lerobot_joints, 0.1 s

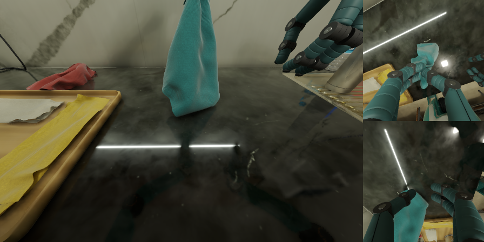R joints 87 74 -75 115 102 -72 -115, 415 -187 992, 4 22 -97, -99 11 -1, 30, tips 0 -24 145, 12 23 146, -12 23 146. L joints 108 24 -71 58 -80 98 -57, 517 -24 1099, 0 -1 -100, -43 -90 1, 0, tips 0 4 145, 12 -6 148, -12 -10 146. Torso joints 488. Base. Head 0 42. Camera 192 0 1052, 74 0 -67, 0 -100 0
{"right_j1.pos": 87.0, "right_j2.pos": 73.6, "right_j3.pos": -74.9, "right_j4.pos": 114.6, "right_j5.pos": 102.0, "right_j6.pos": -72.1, "right_j7.pos": -115.0, "right_grip.pos": 24, "right_thumb_x.pos": 0.0, "right_thumb_y.pos": -23.9, "right_thumb_z.pos": 145.3, "right_index_x.pos": 11.5, "right_index_y.pos": 22.9, "right_index_z.pos": 146.5, "right_middle_x.pos": -11.5, "right_middle_y.pos": 23.2, "right_middle_z.pos": 146.2, "left_j1.pos": 108.4, "left_j2.pos": 24.1, "left_j3.pos": -71.1, "left_j4.pos": 58.3, "left_j5.pos": -80.1, "left_j6.pos": 98.5, "left_j7.pos": -57.5, "left_grip.pos": 0, "left_thumb_x.pos": 0.0, "left_thumb_y.pos": 3.7, "left_thumb_z.pos": 144.8, "left_index_x.pos": 11.5, "left_index_y.pos": -6.1, "left_index_z.pos": 147.8, "left_middle_x.pos": -11.5, "left_middle_y.pos": -10.5, "left_middle_z.pos": 145.6, "t1.pos": 488.2, "forward.pos": 0.0, "left.pos": 0.0, "turn_left.pos": 0.0, "pan.pos": 0.0, "tilt.pos": 42.1}

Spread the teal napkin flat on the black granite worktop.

{"right_j1.pos": 85.9, "right_j2.pos": 74.5, "right_j3.pos": -74.2, "right_j4.pos": 115.0, "right_j5.pos": 102.3, "right_j6.pos": -70.2, "right_j7.pos": -115.0, "right_grip.pos": 24, "right_thumb_x.pos": 0.0, "right_thumb_y.pos": -24.0, "right_thumb_z.pos": 145.3, "right_index_x.pos": 11.5, "right_index_y.pos": 23.0, "right_index_z.pos": 146.4, "right_middle_x.pos": -11.5, "right_middle_y.pos": 23.3, "right_middle_z.pos": 146.1, "left_j1.pos": 109.2, "left_j2.pos": 24.5, "left_j3.pos": -71.0, "left_j4.pos": 58.2, "left_j5.pos": -79.5, "left_j6.pos": 99.1, "left_j7.pos": -51.6, "left_grip.pos": 0, "left_thumb_x.pos": 0.0, "left_thumb_y.pos": -16.2, "left_thumb_z.pos": 132.6, "left_index_x.pos": 11.5, "left_index_y.pos": 14.0, "left_index_z.pos": 137.3, "left_middle_x.pos": -11.5, "left_middle_y.pos": 4.1, "left_middle_z.pos": 139.1, "t1.pos": 488.2, "forward.pos": 0.0, "left.pos": 0.0, "turn_left.pos": 0.0, "pan.pos": 0.0, "tilt.pos": 42.0}
